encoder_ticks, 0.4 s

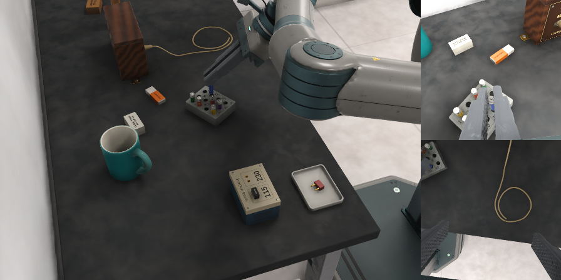R joints -6 124 15 114 123 -83 28, 441 -460 240, 0 0 -100, 0 -100 0, 128. L joints 98 -17 -99 99 52 -90 107, 537 -275 83, 69 -16 -71, -22 -98 0, 9. Torso joints 570. Camera 767 568 811, -17 -66 -74, -96 29 -4
1976,3454,2220,3342,3452,1104,2367,128,3164,1850,923,3174,2640,1025,3270,9,570

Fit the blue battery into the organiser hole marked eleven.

1976,3454,2220,3342,3452,1104,2367,128,3159,1851,920,3176,2636,1027,3273,7,570
